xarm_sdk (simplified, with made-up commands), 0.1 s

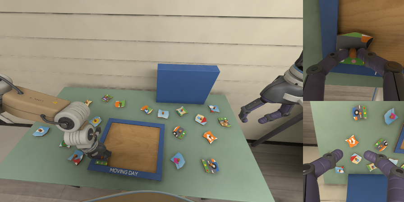R 320 -290 326, 0 0 -100, 0 100 0, 33, tips 0 -25 146, 0 25 146. L 254 254 34, 0 0 -100, 11 -99 0, 11, tips 0 14 146, 0 -15 147. Base. Head 5 48. Camera 99 6 634, 66 5 -75, 8 -100 0
right.set_servo_cartesian([320.4, -290.1, 326.0, 179.9, 0.0, -180.0])
right.set_gripper_position(225)
right.move_thumb(0.0, -25.3, 145.8)
right.move_index(0.0, 24.6, 146.4)
left.set_servo_cartesian([254.5, 253.9, 34.4, -179.8, 0.1, 6.5])
left.set_gripper_position(77)
left.move_thumb(0.0, 13.5, 146.4)
left.move_index(0.0, -14.5, 147.1)
base.move(0.0, 0.0, 0.0)
head.move(4.5, 48.3)

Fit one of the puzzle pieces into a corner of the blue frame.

right.set_servo_cartesian([320.4, -290.2, 326.1, 179.9, 0.1, -180.0])
right.set_gripper_position(230)
right.move_thumb(0.0, -25.4, 145.9)
right.move_index(0.0, 25.5, 146.7)
left.set_servo_cartesian([254.4, 254.8, 36.2, -179.8, 0.1, 6.5])
left.set_gripper_position(222)
left.move_thumb(0.0, 26.5, 146.4)
left.move_index(0.0, -28.5, 147.1)
base.move(0.1, -0.1, 0.0)
